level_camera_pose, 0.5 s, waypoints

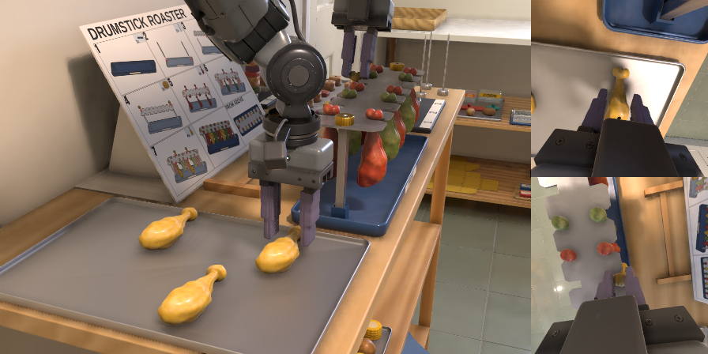R 155 222 1078, -12 94 -32, -93 0 37, 20. L 32 358 736, 0 100 0, 91 0 -41, 40. Base. Camera 397, 0 36 93, 100 0 0
R539555519488594468407500537020 L508590434500600500591500459040 B500500500

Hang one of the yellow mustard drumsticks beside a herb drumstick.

R542557518488594468407500537016 L508594434500600500591500459040
